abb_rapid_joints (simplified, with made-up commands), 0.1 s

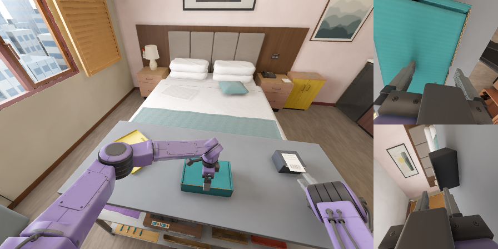R joints 81 11 -39 73 -53 113 99, 593 -484 907, 97 25 -9, -11 8 -99, 36. L joints 81 11 82 75 58 95 130, 507 -15 913, -4 0 -100, -100 -5 4, 93. Torso joints 828. Base. Camera 133 14 1554, 76 14 -64, 18 -98 0
T_ROB_R: MoveAbsJ [81.1,10.5,-39.4,73.2,-53.4,112.6,99.4], v10, fine, tool0;
T_ROB_R: g_MoveTo 36.2;
T_ROB_L: MoveAbsJ [80.9,10.7,81.6,75.1,57.7,94.7,129.6], v10, fine, tool0;
T_ROB_L: g_MoveTo 92.5;
Set_torso [828.1];
Set_base [0.0,0.0,0.0];

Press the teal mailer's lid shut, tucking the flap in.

T_ROB_R: MoveAbsJ [78.7,12.4,-39.2,66.4,-51.3,108.1,97.5], v300, fine, tool0;
T_ROB_L: MoveAbsJ [80.7,10.5,81.5,74.4,58.1,94.7,129.0], v30, fine, tool0;
Set_base [-0.1,0.0,0.0];
